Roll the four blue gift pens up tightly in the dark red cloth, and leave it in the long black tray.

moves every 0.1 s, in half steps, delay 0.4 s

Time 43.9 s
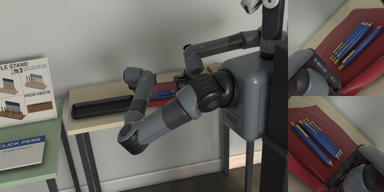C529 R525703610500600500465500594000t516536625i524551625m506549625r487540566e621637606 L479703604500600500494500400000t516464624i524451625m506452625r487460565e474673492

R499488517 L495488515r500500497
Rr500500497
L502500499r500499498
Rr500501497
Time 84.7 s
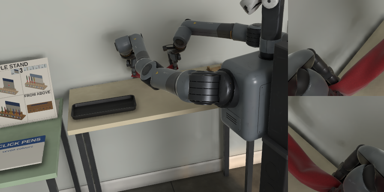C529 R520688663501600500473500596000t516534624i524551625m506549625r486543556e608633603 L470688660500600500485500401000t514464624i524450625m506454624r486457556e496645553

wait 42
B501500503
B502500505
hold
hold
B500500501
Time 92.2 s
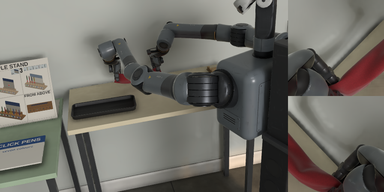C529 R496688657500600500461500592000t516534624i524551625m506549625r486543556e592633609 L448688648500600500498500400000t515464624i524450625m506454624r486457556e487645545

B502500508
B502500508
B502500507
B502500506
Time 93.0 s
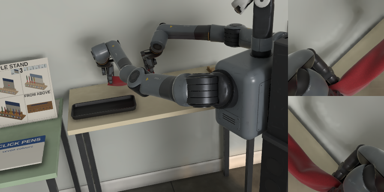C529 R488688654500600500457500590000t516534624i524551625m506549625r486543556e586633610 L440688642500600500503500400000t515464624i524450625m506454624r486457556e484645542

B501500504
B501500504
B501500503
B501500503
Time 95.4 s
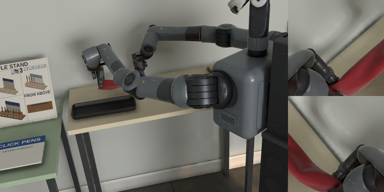C529 R476688649500600500451500587000t517534624i524551625m506549625r486543556e576633612 L428688634500600500510500400000t515464624i524450625m506454624r486457556e479645537

B502500508
B502500507
B502500506
B502500504
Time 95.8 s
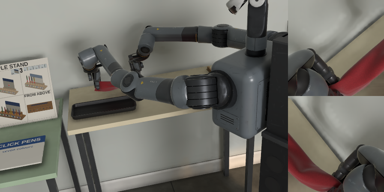C529 R471688647500600500448500586000t517534624i524551625m506549625r486543556e573633613 L424688630500600500512500401000t515464624i524450625m506454624r486457556e478645535

B501500503
B500500503
hold
hold
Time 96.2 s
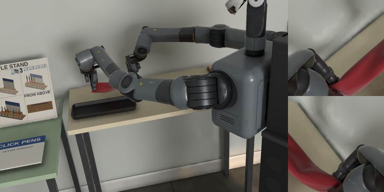C529 R468688645500600500447500585000t517534624i524551625m506549625r486543556e570633613 L421688628500600500514500401000t515464623i524450625m506454624r486457556e477645533

hold
hold
hold
hold
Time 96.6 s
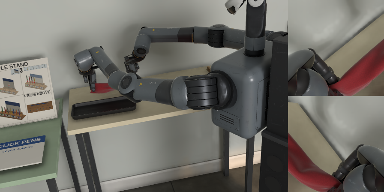C529 R466688644500600500446500584000t517534624i524551625m506549625r486543556e569633613 L420688626500600500515500401000t515464623i524450625m506454624r486457556e476645532

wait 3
R500500496 L498500497
R493498476503504501500 L491498482503504501500
R485496453506508501500 L482496464506508501500
R478496429506512501500 L472498442506512501500
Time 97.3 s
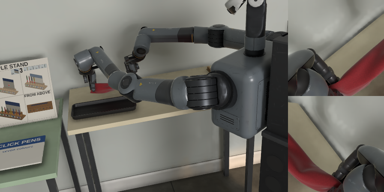C529 R466688644500600500446500584000t517534624i524551625m506549625r486543556e569633613 L420688626500600500515500401000t515464623i524450625m506454624r486457556e476645532

R474496415507514500500 L465498432508516502500
R472496412508514502500 L464496430508518502500
R473498414508514502500 L465498432508518502500
R476498416507514500500 L469506439508516502500
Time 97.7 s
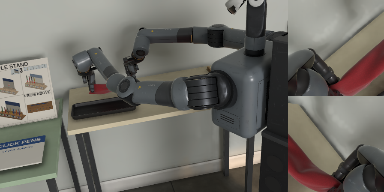C529 R465688639500600502448498586000t517534624i524551625m506549625r486543556e568632612 L418688623499600502512502401000t515464623i524450625m506454624r486457556e474648528

R477504420507514500500 L473516449507514500500
R483522442506512501500 L484530470504508500500
R492542468 L494544487
R498550489500502500500 L499546498
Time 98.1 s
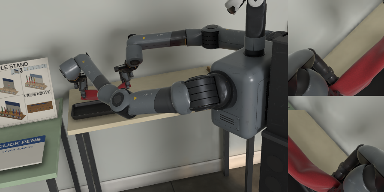C529 R459687621498600508458492590000t517534624i524551625m506550625r486543556e559630604 L410687608498600508500508400000t515464624i524450625m506454624r486457556e468653515

R499548498 L501538502
R500540500 L502530499
R502528499 L502524499
R501514497 L499512498
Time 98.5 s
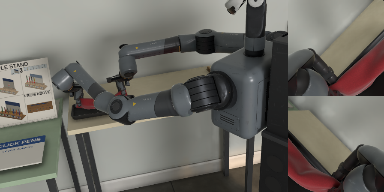C529 R455692608499599512465488593000t516534624i524551625m506550625r486543556e552632594 L406694600498599513493512401000t515464624i524450625m506454624r486457556e467656511

R499504498
R500500500
hold
hold
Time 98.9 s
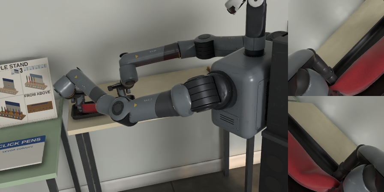C529 R455700608499599512466488593000t516534624i524551625m506550625r486543556e552636592 L406700601498599512493512401000t514464624i524450625m506454624r486457556e468658512

hold
hold
hold
hold
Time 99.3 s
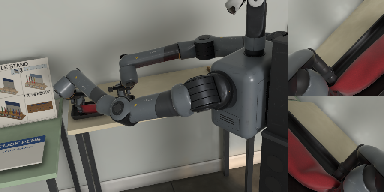C529 R455702607499599512466488593000t516534624i524551625m506550625r486543556e551636591 L406701600498599512493512401000t514464624i524450625m506454624r486457556e468658512

hold
hold
hold
hold
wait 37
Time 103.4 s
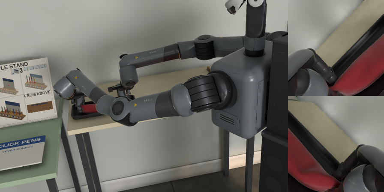C529 R455701607499599512466488593000t516534624i524551625m506550625r486543556e551636592 L406701600498599512493512401000t514464624i524450625m506454624r486457556e468658512

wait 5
Rt503524491i499490496m500491494r500499502 Lt505478492i499510496m500506496r500500502
Rt501508497i500504500m500504498r500498506 Lt503493497i500496500m500492500r500501505
Rt501495499i501508499m500516500r500499507 Lt502507499i501490499m500481501r500500507
Rt500491499i501515500m500516499r500500507 Lt502511500i502484500m500481501r500502508
Rt500488500i502516499m500514500r500499505 Lt501514501i502482500m500485501
Rt500494500i501509500m500505500 Lt500507501i501491500m500495500
Ri500502500r500499502 Lt500501500i500498500m500499500r500500501
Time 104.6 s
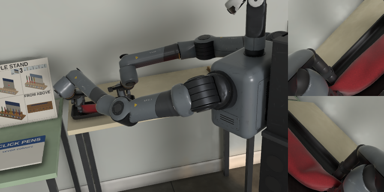C529 R455701607499599512466488593001t517536624i524554625m506553625r487541560e551636592 L406701600498599512493512401000t516462623i524447625m506449623r487458560e468658512

Lt500499500
Rm500499500
hold
hold
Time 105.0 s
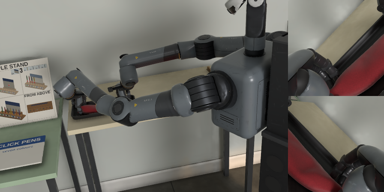C529 R455701607499599512466488593026t517526623i525568625m506568625r487540567e551636592 L406701600498599512493512401026t517474623i525432625m506433624r487460566e468658512

hold
R500490500 L500490500
R500478500 L500478500
R500462500 L502462499
R502450499 L502448499
R507428489e510474520 L497428488
R514410477e513464520 L493410474
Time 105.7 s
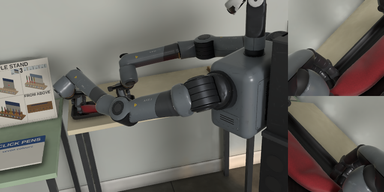C529 R455700607499599512466488593025t517526623i525567625m506567624r487540567e551636592 L406700601498599512493512401025t517474623i525433625m506433624r487460566e468657512

R527410455e515454521 L488412451
R537422435 L482422429
R537438435 L483440426
R531452448 L484450439
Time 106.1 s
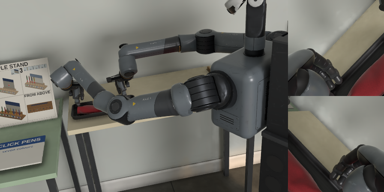C529 R456687606498599512466488593025t517526623i525567625m506567624r487540567e553631594 L406687599498599512493512401025t517474623i525433625m506433624r487460566e466655510

R519474470 L491472466e491484477
R508492490
R503500501
R501502502500500500500
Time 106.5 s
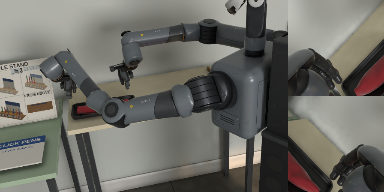C529 R463671594498599512466488593025t517526623i525567625m506567624r487540567e556622599 L402671585498599512493512401025t517474623i525433625m506433624r487460566e463651500

R500500500
hold
hold
R499500498
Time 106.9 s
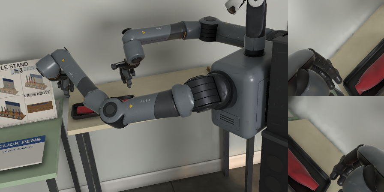C529 R465669591499599512466488593025t517526623i525567625m506567624r487540567e556620599 L401669582498599512493512401025t517474623i525433625m506433624r487460566e462649497

hold
R499500498
hold
hold
hold
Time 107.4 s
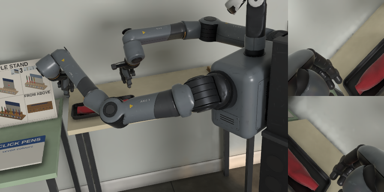C529 R465669591498599512466488593025t517526623i525567625m506567624r487540567e556620599 L401669582498599512493512401025t517474623i525433625m506433624r487460566e462649497

hold
hold
hold
hold
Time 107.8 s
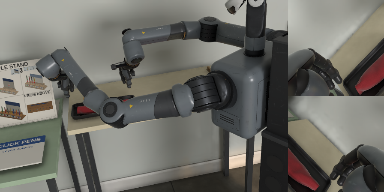C529 R464669591498599512466488593025t517526623i525567625m506567624r487540567e556620599 L401669582498599512493512401025t517474623i525433625m506433624r487460566e462649497

hold
hold
hold
hold
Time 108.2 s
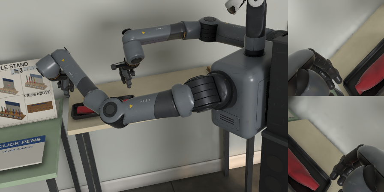C529 R464669591498599512466488593025t517526623i525567625m506567624r487540567e556620599 L401669582498599512493512401025t517474623i525433625m506433624r487460566e462649497

done
